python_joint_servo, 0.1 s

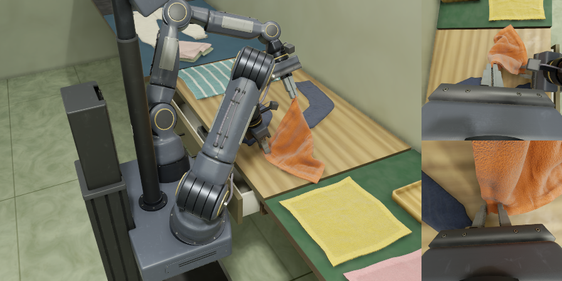R joints -43 48 6 104 -54 46 88, 403 79 153, 34 -6 -94, -1 -100 6, 26. L joints 13 26 27 87 2 58 -85, 520 99 328, 15 -57 -81, -98 -1 -18, 2. Torso joints 419. Base. Camera -197 -929 1032, 30 75 -59, 92 -39 -4
right.servo_j([-0.758, 0.836, 0.105, 1.820, -0.935, 0.795, 1.543])
right.gripper.move(0.026)
left.servo_j([0.233, 0.450, 0.476, 1.521, 0.036, 1.015, -1.481])
left.gripper.move(0.002)
torso.move(0.419)
base.move(0.000, 0.000, 0.000)

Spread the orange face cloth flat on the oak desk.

right.servo_j([-0.756, 0.840, 0.103, 1.821, -0.939, 0.782, 1.546])
right.gripper.move(0.001)
left.servo_j([0.232, 0.450, 0.476, 1.520, 0.037, 1.016, -1.478])
left.gripper.move(0.000)
